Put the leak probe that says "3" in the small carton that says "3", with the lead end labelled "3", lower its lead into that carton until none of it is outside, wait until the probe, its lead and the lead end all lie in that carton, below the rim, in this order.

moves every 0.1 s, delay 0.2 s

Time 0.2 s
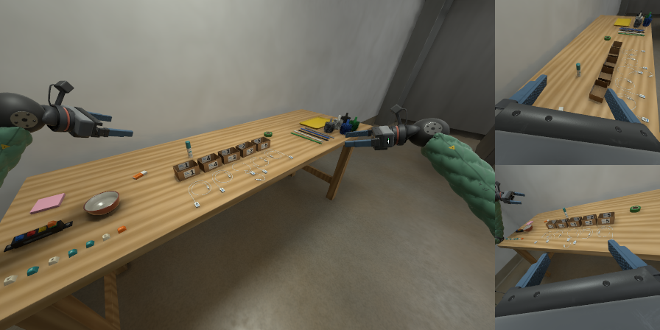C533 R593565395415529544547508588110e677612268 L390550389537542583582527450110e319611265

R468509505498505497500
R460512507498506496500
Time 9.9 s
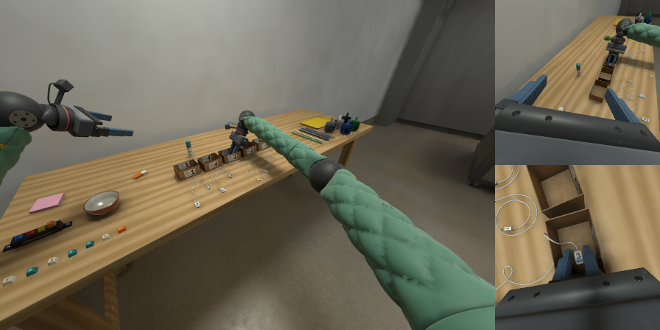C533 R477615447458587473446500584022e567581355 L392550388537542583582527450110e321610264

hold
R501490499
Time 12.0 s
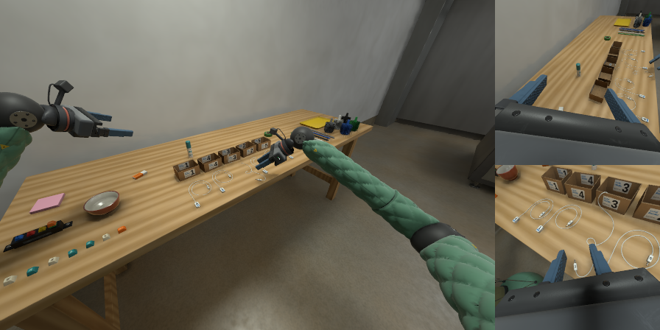C533 R513601403425564518522498597044e643615315 L391550388537542583582527450110e320611265

R505500494
R502499497500501500500
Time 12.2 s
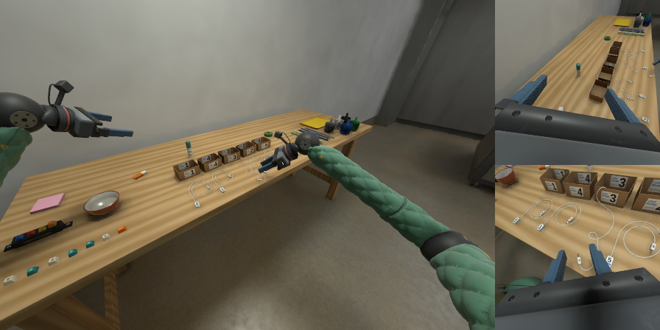C533 R515602400424562521526500597044e646616312 L391550388537542583582527450110e320611265

hold
R500499499
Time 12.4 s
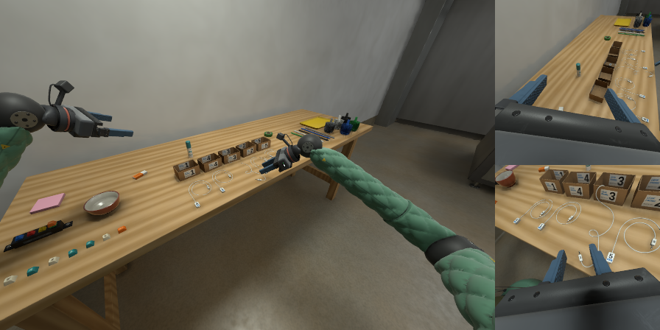C533 R516602400424561522527500596044e646616311 L391550388537542583582527450110e320611265

hold
hold
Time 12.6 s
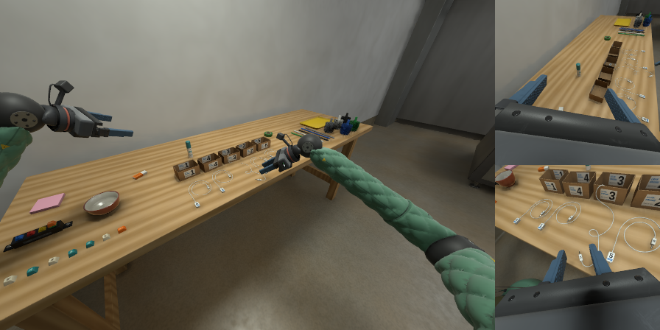C533 R516602400424562522528500596044e646616311 L391550388537542583582527450110e320611264

R500505499500499500494
R497512500500498500482
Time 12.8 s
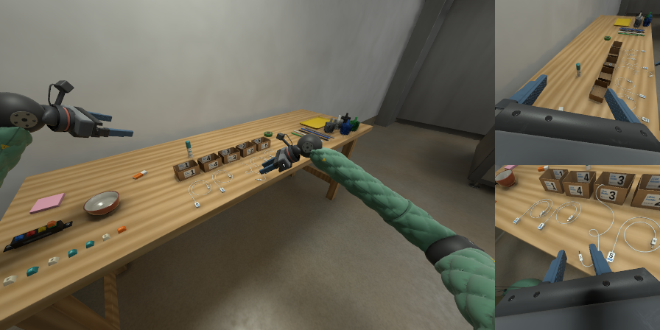C533 R516602400424562522528500596044e646616311 L391550388537542583582527450110e320611265

R495519500500497501500
R494521500500497501500
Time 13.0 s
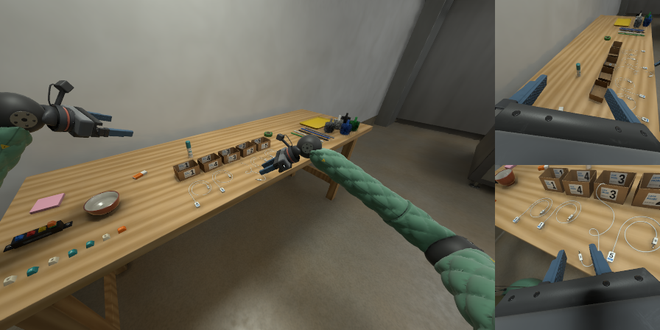C533 R516604400424562521527500596039e646616311 L391550388536542583582527450110e320611265

R495520500
R496514500
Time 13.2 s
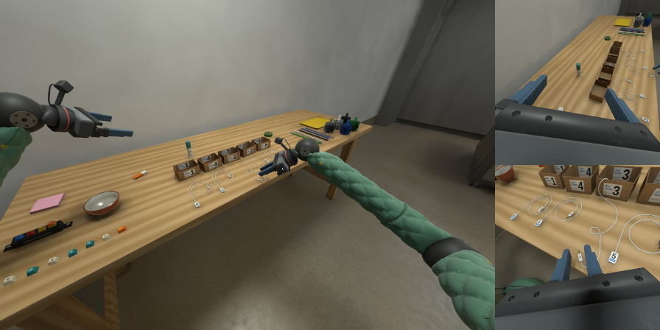C533 R515608400423561519525500597026e645618311 L391550388537542583583527450110e320611265

R498511499
R499508499
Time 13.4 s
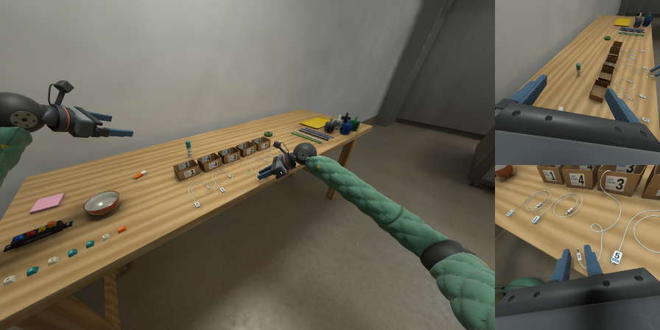C533 R513613400423561519524500597026e644621310 L391550388537542583582527450110e320611264

R501505499
hold
